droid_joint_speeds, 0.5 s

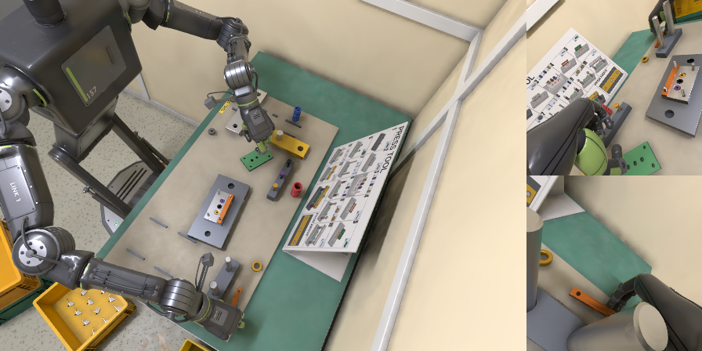R joints 61 40 -66 57 63 -45 12, 658 -328 22, 0 3 -100, 100 8 0, 9, tips 16 37 122, 23 61 124, 6 62 124, -10 42 56, -22 42 51. L joints 53 38 -52 112 47 -80 32, 497 110 140, 0 0 -100, -89 45 0, 14, tips 17 -26 107, 17 -68 108, 7 -43 74, -10 -40 66, -21 -39 60. Torso joints 476. Base. Camera 719 -380 972, -16 44 -88, 89 46 7

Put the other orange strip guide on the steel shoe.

[0.02, 0.01, 0.01, 0.03, 0.00, -0.03, 0.01, 1.00, 0.000, 0.000, 0.000, 0.000, 0.000, 0.000, 0.000, 0.000, 0.000, 0.000, 0.000, 0.000, 0.000, 0.000, 0.000, 0.00, 0.00, 0.00, 0.00, 0.00, 0.00, 0.00, 0.85, 0.000, 0.000, 0.000, 0.000, 0.000, 0.000, 0.000, 0.000, 0.000, 0.000, 0.000, 0.000, 0.000, 0.000, 0.000, 0.000, 0.000, 0.000, 0.000]
